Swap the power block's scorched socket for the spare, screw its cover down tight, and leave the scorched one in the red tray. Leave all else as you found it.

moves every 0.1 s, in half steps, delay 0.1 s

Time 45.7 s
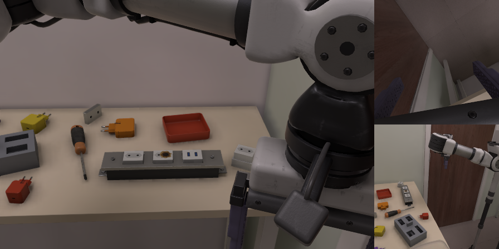C532 R526579306500600499405500530110e448519354

hold
R495500507500490500500
R487500520500476500500
R475500536500456500500
R467500551500438500500
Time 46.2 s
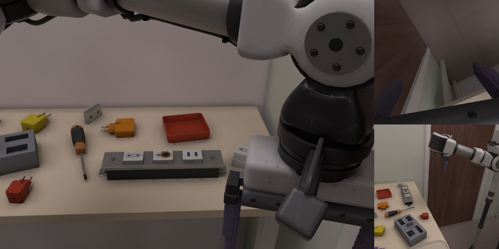C532 R523579310500600499401500514110e444518355

R460500560500424500500
R456500565500420500500
R456500565500418500500
R456500565500418500500
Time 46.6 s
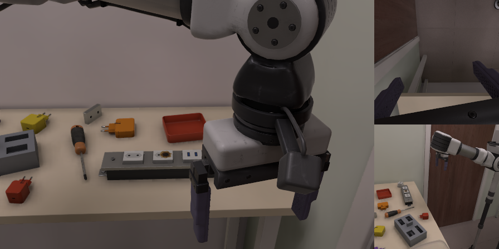C532 R516579321500600499406500466110e433516356

R456500563502418500500
R456500563502420500500
R456500565500420500500
R456500565500418500500
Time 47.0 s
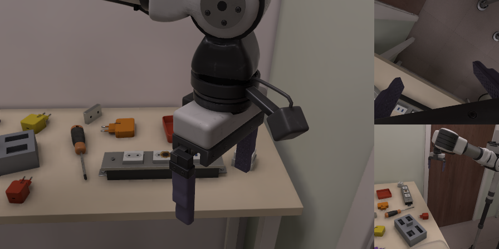C532 R507579335500600500441500419110e419512354

R456500565500418500500
R456500565502418500500e449512493
R456500565502420500500e451520495
R456500565500420500500e456512492
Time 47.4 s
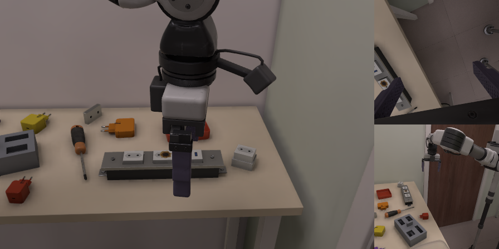C532 R498579348500600500496500400110e408511352

R456498565500418500500e462492485
R456500563500418500500
R456500565500418500500
R456500565500420500500
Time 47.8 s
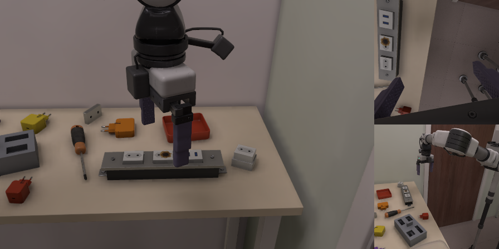C532 R489579362500600500552500415110e400511349

R456500565502420500500e471516494
R456500565502418500500e473522498
R458500564500418500500e479510495
R456498565500418500500
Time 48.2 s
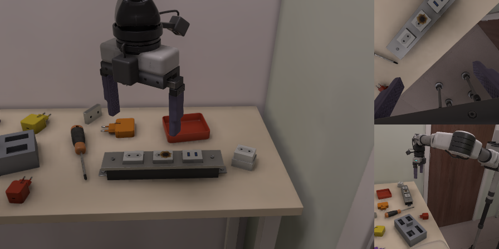C532 R480579375500600500591500458110e394513348

R458500562500420500500
R458500560500422500500
R465500551502434500500
R473500540502450500500
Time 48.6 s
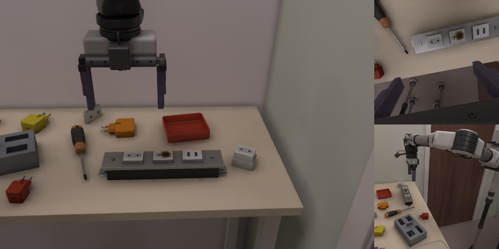C532 R471579388500600499599500514110e392512346

R485500522500472500500
R493500509500488500500
hold
hold
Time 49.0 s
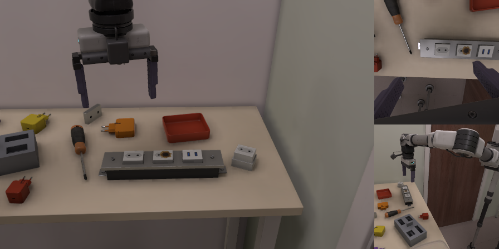C532 R469579393500600500595500532110e391511345

hold
B505500500
B517500500
B530500500
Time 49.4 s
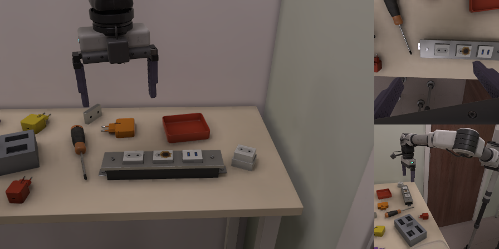C532 R469578393500600500595500532110e391511346

B535500500
B528500500
hold
hold
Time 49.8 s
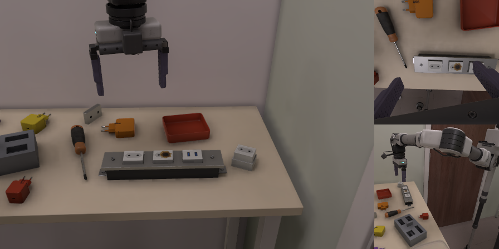C532 R473579406500600500595500532110e395511358

hold
hold
hold
hold
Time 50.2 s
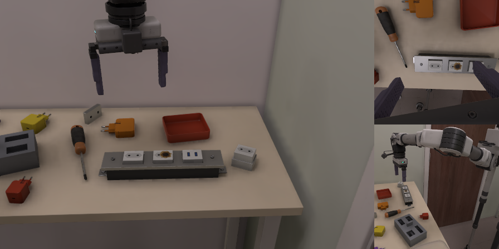C532 R473579405500600500595500532110e395511358

hold
hold
R481512511500500500460
R459526522500500500460
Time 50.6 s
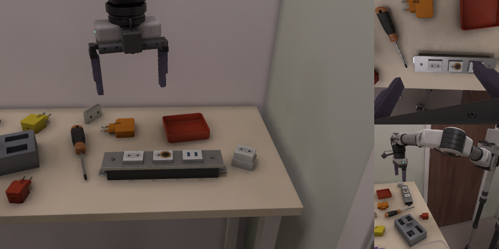C532 R472579405500600500595500532110e395511358

R429544538500500500460
R410556549
R399564555500498500462
R397566555
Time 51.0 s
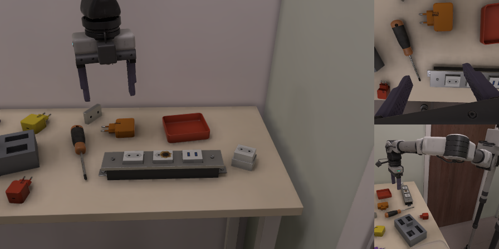C532 R457589413500600500595500532073e389516356

R400568552
R410568547
R440562533
R472554516
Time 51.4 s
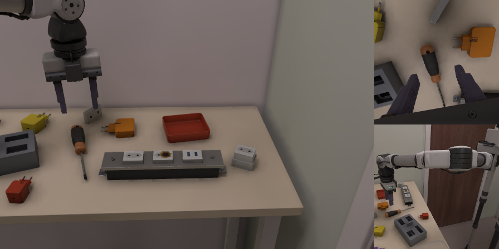C532 R438603424500600500595500532056e382525354

R494534503
hold
hold
hold
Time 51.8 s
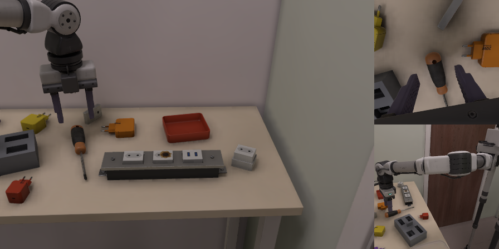C532 R436609425500600500595500532056e381529355

R496520503500498500488
R494542503500496500500
R494552501
R498544500500498500500
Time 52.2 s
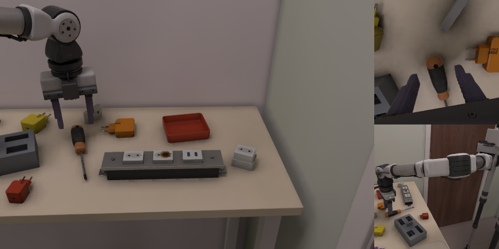C532 R435615425500600500594500534056e381532355

R500528500
hold
hold
hold
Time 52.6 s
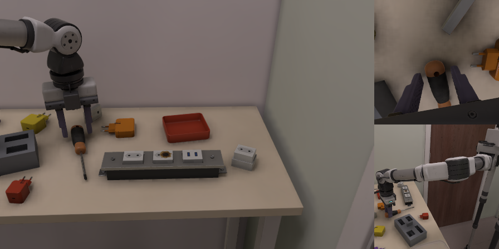C532 R435619425500600500594500534044e382534356

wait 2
R500502500
R500506500
R502510500
R502510500
R500510500
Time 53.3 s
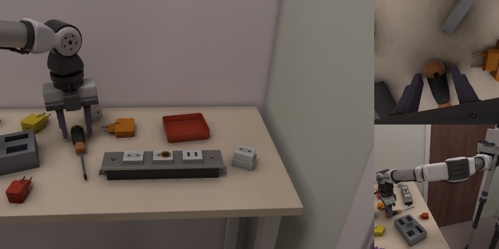C532 R435620425500600500594500534044e382535356

R500510500
R500512500
R500512500
R500512500
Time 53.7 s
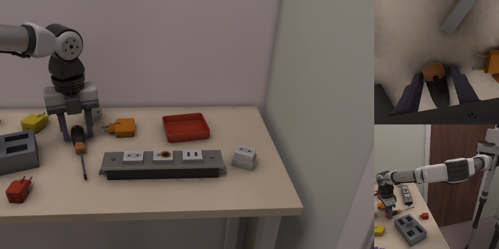C532 R435622425500600500594500534044e382536356

R500500500
hold
hold
hold
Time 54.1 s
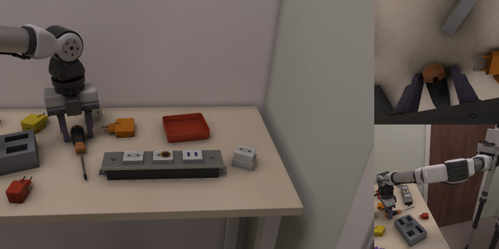C532 R435622425500600500594500534044e382536356

hold
hold
R500498498
R500496498
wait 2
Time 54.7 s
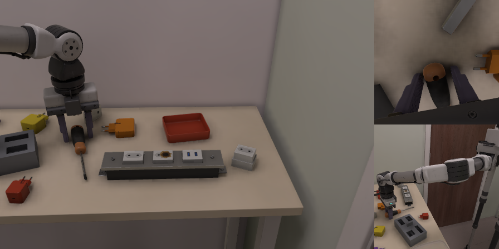C532 R435622425500600500594500534044e382536356

hold
R500500500500500500493
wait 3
R500500500500500500493
hold
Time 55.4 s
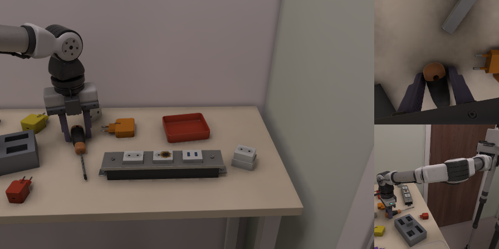C532 R435622425500600500594500534032e382536356

R500500500500500500493
hold
R500500500500500500493
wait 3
R500476500
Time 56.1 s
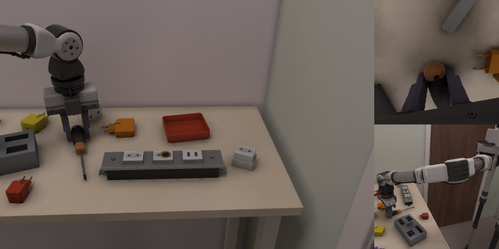C532 R435622425500600500594500534030e382536356

R502448502502500500500
R513412506508504503500
R530396510517508506500
R551402519530514510500
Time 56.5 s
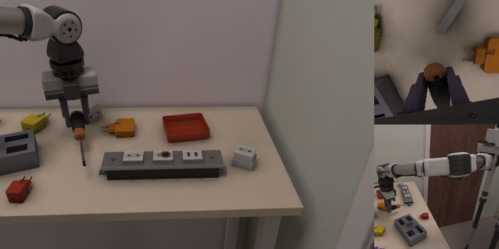C532 R437609426499600504595500533030e381530355

R570420527540518513500
R583434529546520512500
R585438529548520511500
R583440529548520510500e533464507
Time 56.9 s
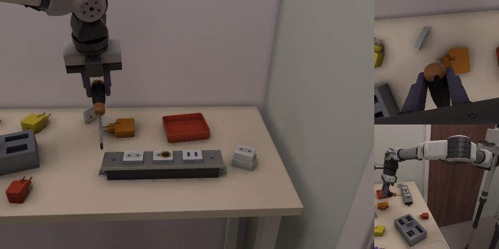C532 R451593431493594533598500521030e386517355

R583446529546520508500e522500513
R568480523537516505500e517524518
R547520516529512502500
R525546507
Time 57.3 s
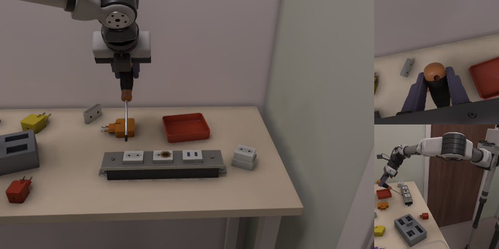C532 R467586436495580560600500508030e392515358

R510550497
R501534482
R502514469
R501494465494500499500
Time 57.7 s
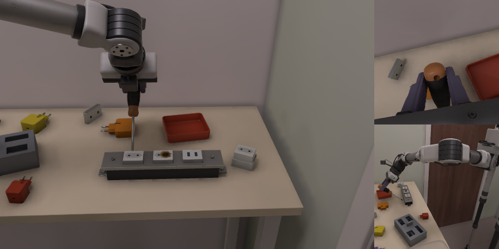C532 R469594433496577563600500506030e392520360

R502484467488500500500
R502482467478500499504
R502480467471500498500
R502478469465500497500
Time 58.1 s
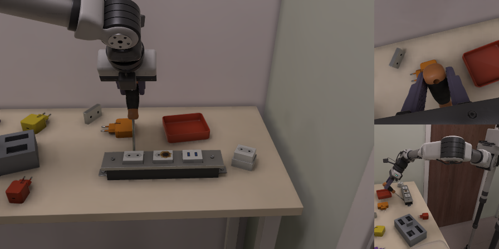C532 R469591427497585553600500506030e391517358

R502480467461500497500
R503480465457500498500
R503480461455500498500
R504482459455500496500
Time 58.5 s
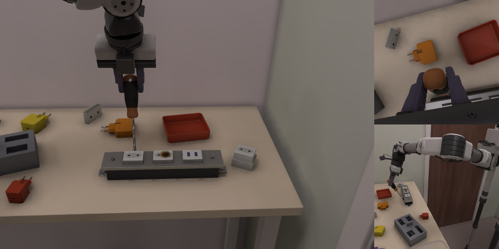C532 R470587421498595531600500506029e392516358

R504486457455500496500
R504486457457500496500
R502486457459500498504
R501488464465500499500
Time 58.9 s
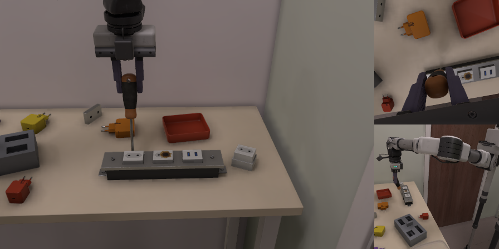C532 R470584412501600501600499506029e394518360

R502492471474500500500
R502494484484500498500
hold
hold
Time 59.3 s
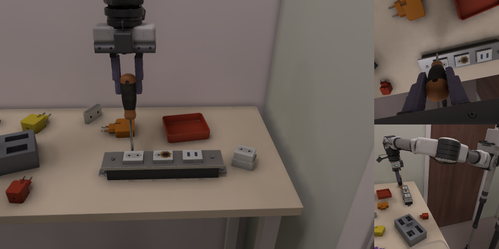C532 R471582408501599487600500506029e396519361

hold
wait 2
R500486500506500501490
R500468500516502502500
R499444492522518501500
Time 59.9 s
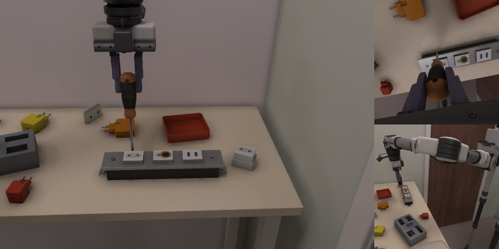C532 R471579407501600492600500505028e395517360

R497434480522538499500
R497452478514568498500
R494482485504592499500
R495500491500606502500
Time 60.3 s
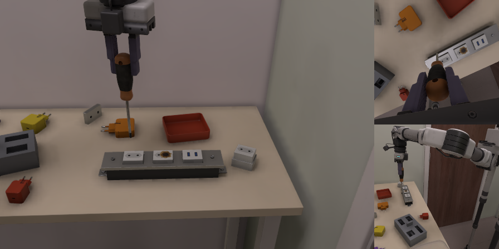C532 R470570404501600502596499470028e391512356

R495502491500608500500
R494500489500610500500
R493500491500608500500
R493500491500608502500
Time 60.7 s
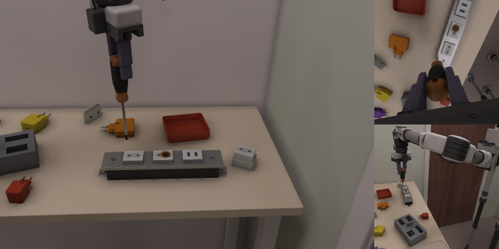C532 R469570402503600501547500412028e388517357

R492500489500608502500
R494500489498610502500
R495500491498610500500
R495500491498610500500
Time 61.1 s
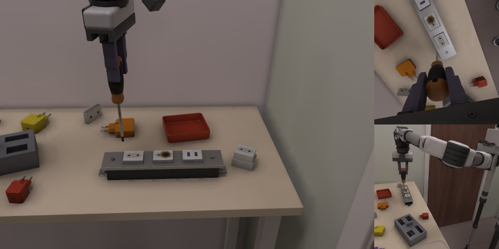C532 R467570400502600499472500404028e387521357

R492500489500608500500
R493498491500608502500
R493500491500610502500
R494500489500610502500e495490495
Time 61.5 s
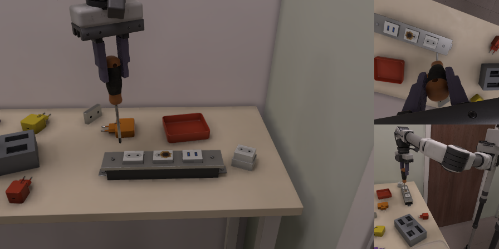C532 R466570398501600498413500451028e386525357

R492500489500610500500e493488493
R493498491498608500500
R493500491498608502500
R493500491500606502500
